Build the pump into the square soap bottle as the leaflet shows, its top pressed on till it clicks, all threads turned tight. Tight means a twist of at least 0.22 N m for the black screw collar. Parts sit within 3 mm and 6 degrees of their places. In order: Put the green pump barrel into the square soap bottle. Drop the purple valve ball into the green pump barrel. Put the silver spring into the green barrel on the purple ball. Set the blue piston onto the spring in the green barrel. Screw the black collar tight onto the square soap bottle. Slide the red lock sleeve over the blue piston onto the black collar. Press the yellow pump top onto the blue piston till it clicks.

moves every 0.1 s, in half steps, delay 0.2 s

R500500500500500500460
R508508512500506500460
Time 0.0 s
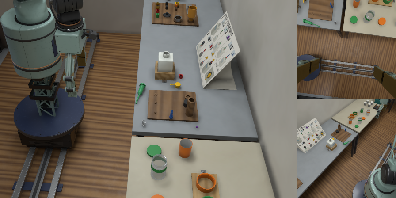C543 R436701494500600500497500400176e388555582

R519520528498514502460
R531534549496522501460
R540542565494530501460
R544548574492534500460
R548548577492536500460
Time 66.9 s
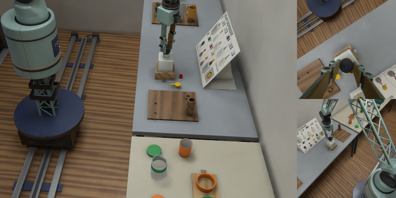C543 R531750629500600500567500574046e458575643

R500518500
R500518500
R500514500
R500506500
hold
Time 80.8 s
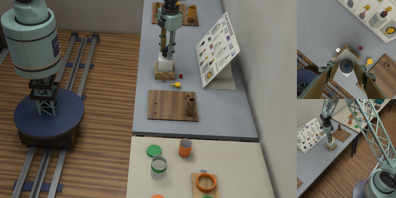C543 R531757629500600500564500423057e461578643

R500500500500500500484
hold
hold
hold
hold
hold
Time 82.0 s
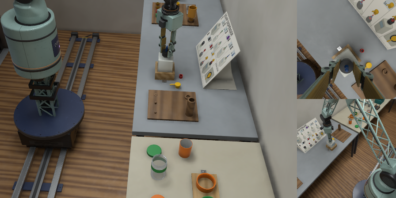C543 R531757629500600500567500426046e461578643

R500500500500580500500
R500500500500580500500
R500500500500580500500
R498500500502580500500
R498500500502580500500
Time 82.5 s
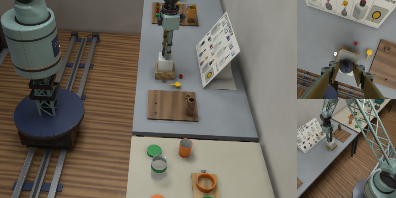C543 R532757629500600499501499400046e461578643

R500500500500580500500
R500500500500580500500
R500500500500580500500
R500500500500580500500
R500500500500580500500
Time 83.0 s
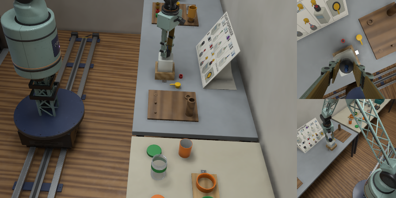C543 R531757629500600500431500427046e461578643

R500500500500580500500
R500500500502580500500
R500500500502580500500
R500500500500580500500
R500500502500580500500
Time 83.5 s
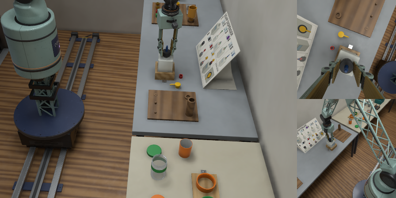C543 R531757629500600500400500496046e461578642

R500500502500580500500
R500500500500580500500
R500500500500580500500
R500500500502580500500
R500500500502578500500
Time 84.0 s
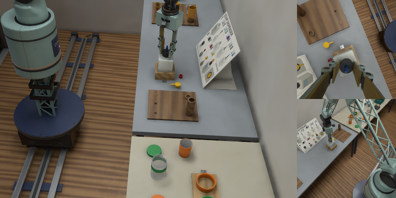C543 R531757629500600499426500567046e461578643

R500500500500572500500
R500500500500562500500
R500500500500548500500
R500500500500536500500
R500500502500526500500
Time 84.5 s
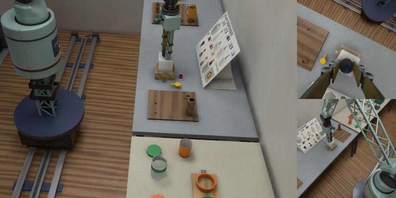C543 R531757629500600500478500598046e461579642

R500500500500516500500
hold
hold
R500500500500502500514
hold
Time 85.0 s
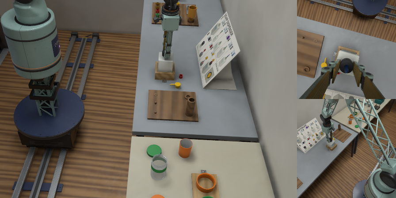C543 R531757629500600500491500600046e461579642

hold
hold
hold
hold
R500476502
R500452502
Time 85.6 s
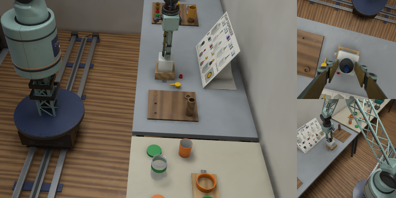C543 R531757629500600500492500600060e461579642

R498432500
R505426497500500500476
R518428493
R537438491500498502500
R558474485
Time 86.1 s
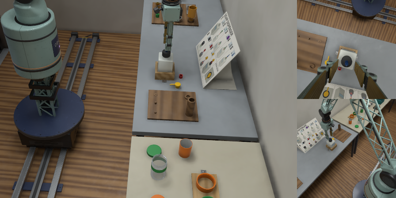C543 R533740629501600500492500600057e453569644

R571510480502498500500
R570550480500498500500
R557578483500496500500
R543594490
R533602490499498496500
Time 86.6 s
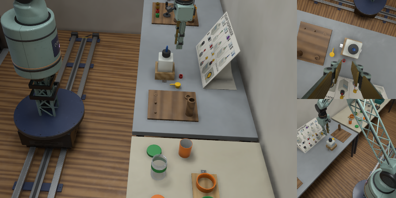C543 R549744624498600500489499599036e464582641

R522602494
R515604497499498496500
R511600498499496496500
R506590499
R502568500
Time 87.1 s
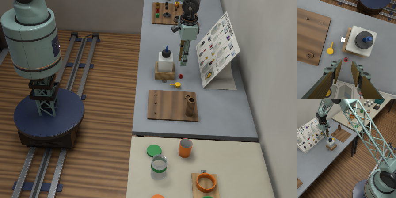C543 R555771623499600500487500599036e477600638

R500546500
R498520500
R500506500
hold
hold
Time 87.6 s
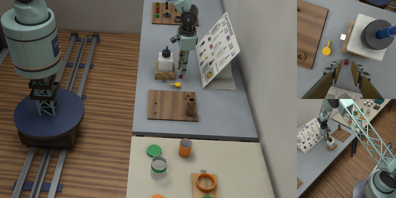C543 R555782623500600500487500599036e481607637

R500516500
R500532500
R500540500
R500532500
R500524500
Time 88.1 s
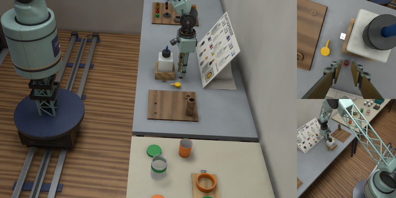C543 R555787623500600500487500599036e482609637

R500520500
hold
R500502500
hold
R500500500500498500480
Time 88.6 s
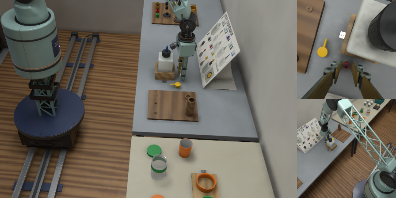C543 R555791623500600500487500599036e485613637

hold
R500500500500500500500
hold
hold
hold
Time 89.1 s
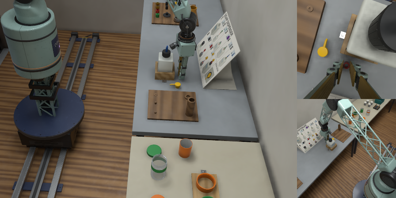C543 R555791623500600500486500599021e485613637

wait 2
R500478500
R500454500
R498430500500496500500
R500420500500490502500
R496408501502480502500
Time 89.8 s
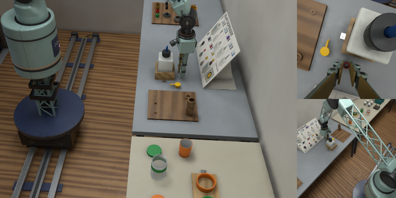C543 R555783623501600500485501599021e481607637

R493404503502472502500
R487402503500468502500
R482404507500466502500
R474406509501466504500
R465408509501466504500
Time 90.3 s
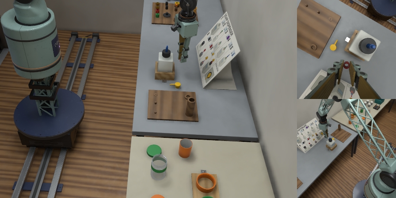C543 R553757624502600499460501592021e469589640

R454414513501466504500
R445424517500468502500
R437452520500470502500
R433478519501472504500
R450504514501480504500
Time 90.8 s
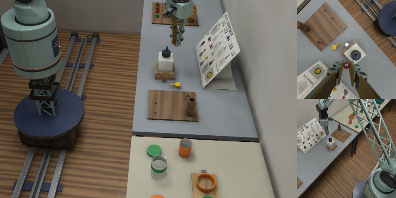C543 R539735627502600499434502575021e453570644

R468514508501488504500
R487514503501494504500
hold
hold
hold
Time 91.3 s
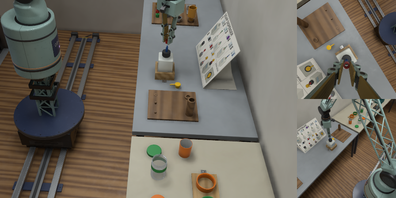C543 R531737630500600500426500567021e451568645

R500514500
R500526498
R502530498
R500522500
R500520500
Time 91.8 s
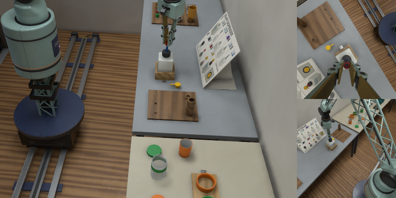C543 R532742629500600500426499567021e453570644

R500522500
R500526500
R498526502
R498524500
R500518500
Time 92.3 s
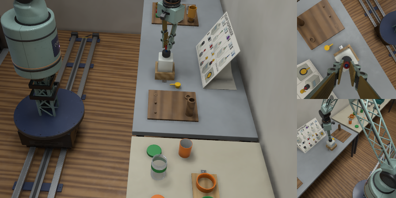C543 R531748629500600500426500567021e457574643

R500514500
hold
hold
hold
hold
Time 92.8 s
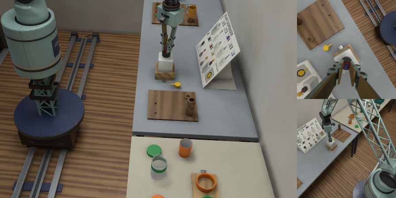C543 R531751629500600500426500567021e458575643

R500500500500500500514
hold
hold
hold
hold
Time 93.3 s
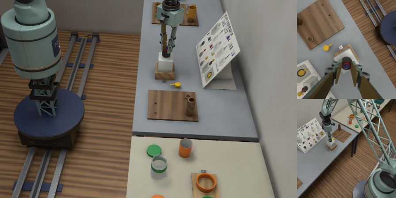C543 R532751629500600500426500567035e458575643

hold
R500474500
R500452500500500500513
R503442495500502500500
R512448482500506500500
R524448460500514502500
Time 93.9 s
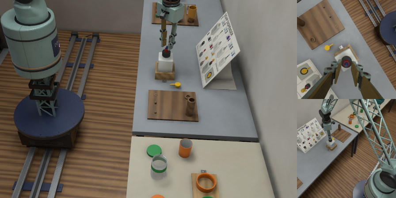C543 R532742629501600500426500568041e454570644

R535446438500522502500
R547468422500524500500
R547500418500524500500
R545542428500524500500
R536578442498524500500
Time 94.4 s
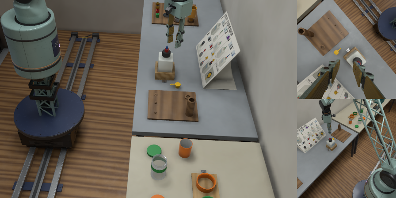C543 R542732612500600500440499580048e454573635

R525598458498524498500
R516606473497524495500
R510610482497524495500
R508610489496524497500
R504606491498524498500
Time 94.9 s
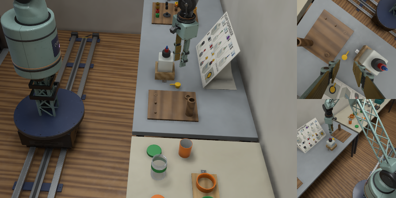C543 R548757602499600501460499592048e468591626

R503596496498522498500
R500572498498516498500
R500548500498510498500
R498522500
R500508500498502498500
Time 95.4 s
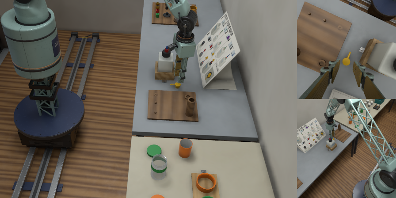C543 R549779601499600501477499597048e477605623

hold
hold
R500516500
R500532500
R500540500
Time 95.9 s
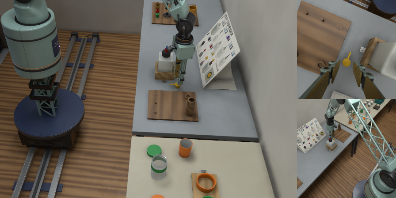C543 R549781601500600500477500597048e477606623

R498534500
R500526500
R500520500
R500510500
hold
